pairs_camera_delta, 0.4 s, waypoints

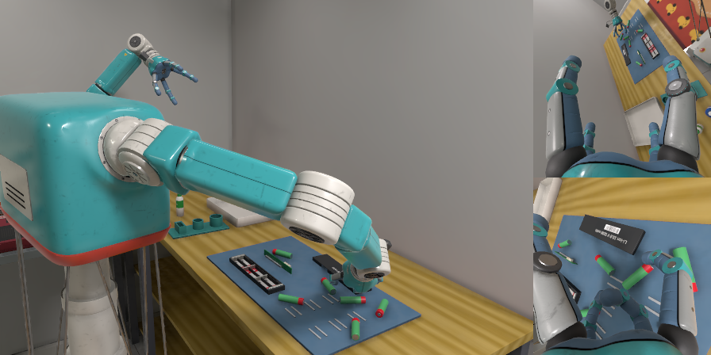R 215 259 1104, 0 44 90, 0 90 -44, 67, tips 0 -98 106, 42 0 123, 0 -17 79, -43 0 123. L -294 -301 1463, 65 69 -31, -71 41 -58, 126, tips 0 73 123, 73 0 123, 0 -73 123, -73 0 123. Camera 619, 1 -96 -27

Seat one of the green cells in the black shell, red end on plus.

R: position x=+9 y=+6 z=-7 rotation rx=+0.6 ry=-9.5 rz=-2.2 grip=-1 thumb thumb_x=+0 thumb_y=-1 thumb_z=-1 index index_x=+0 index_y=+0 index_z=+0 middle middle_x=+0 middle_y=+0 middle_z=+0 ring ring_x=+0 ring_y=+0 ring_z=+0 | L: position x=+1 y=+1 z=+1 rotation rx=-0.1 ry=-0.3 rz=+0.0
